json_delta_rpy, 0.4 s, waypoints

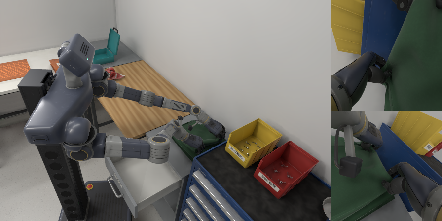R 643 33 862, 26 8 -96, 94 -27 23, 1, tips 22 46 121, 22 65 126, 5 60 125, -13 55 122, -27 57 109. L 805 124 861, 57 10 -81, -50 83 -25, 1, tips 23 -46 121, 23 -64 127, 4 -60 125, -12 -54 121, -27 -55 109. Base. Camera 309 -824 1857, 11 77 -63, 99 -8 8

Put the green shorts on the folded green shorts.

{"right": {"position": {"x": 1.6, "y": -11.4, "z": -9.0}, "rotation": {"roll": 0.0, "pitch": 0.1, "yaw": -0.5}, "grip": 0.00, "thumb": {"thumb_x": -1.4, "thumb_y": 28.0, "thumb_z": -17.0}, "index": {"index_x": -1.9, "index_y": -27.9, "index_z": -11.4}, "middle": {"middle_x": 0.0, "middle_y": -10.1, "middle_z": -4.6}, "ring": {"ring_x": 0.5, "ring_y": 0.4, "ring_z": 0.0}, "little": {"little_x": 0.1, "little_y": 0.0, "little_z": 0.0}}, "left": {"position": {"x": 3.8, "y": -11.2, "z": -8.1}, "rotation": {"roll": -0.6, "pitch": -0.9, "yaw": 0.2}, "grip": 0.00, "thumb": {"thumb_x": -2.3, "thumb_y": -28.2, "thumb_z": -17.0}, "index": {"index_x": -2.9, "index_y": 29.1, "index_z": -12.4}, "middle": {"middle_x": 0.4, "middle_y": 9.7, "middle_z": -4.9}, "ring": {"ring_x": 0.1, "ring_y": 0.6, "ring_z": -0.2}, "little": {"little_x": 0.1, "little_y": 0.0, "little_z": 0.0}}, "base": {"forward": 0.1, "left": -0.2, "turn_left": 0.0}}
